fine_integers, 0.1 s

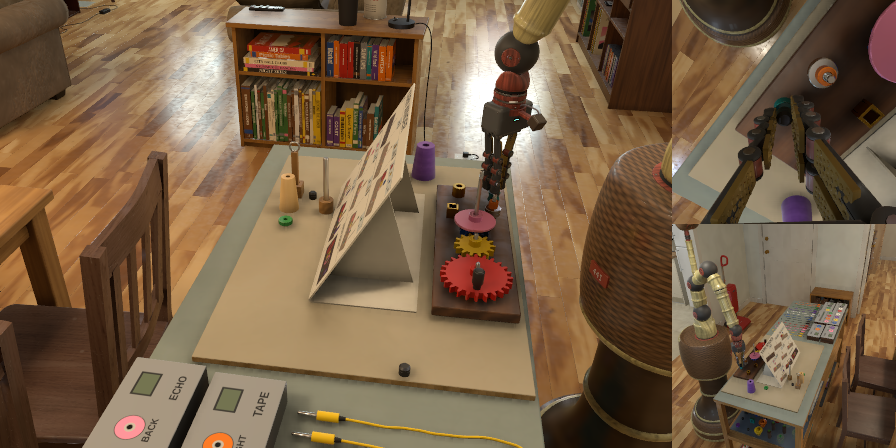R 320 -238 94, 1 0 -100, 93 37 1, 16. Base. Camera 886 885 751, -16 -83 -53, -98 19 0
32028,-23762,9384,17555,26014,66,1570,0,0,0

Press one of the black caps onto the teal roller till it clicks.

31940,-23659,8083,17558,26056,98,783,9,-12,0
